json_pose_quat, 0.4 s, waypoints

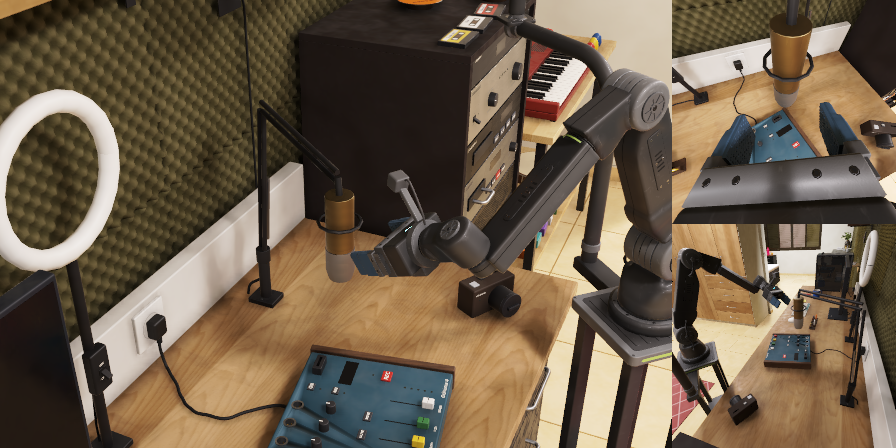R 477 -70 1111, 33 -83 -46, -87 -45 19, 80. Camera 903 996 1817, -27 -82 -50, -95 32 -2
{"arm": {"position": [0.477, -0.070, 1.111], "rotation": [0.337, 0.755, -0.398, 0.397], "gripper": 0.080}}

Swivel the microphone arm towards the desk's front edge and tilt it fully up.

{"arm": {"position": [0.503, -0.124, 1.084], "rotation": [0.407, 0.603, -0.486, 0.484]}}
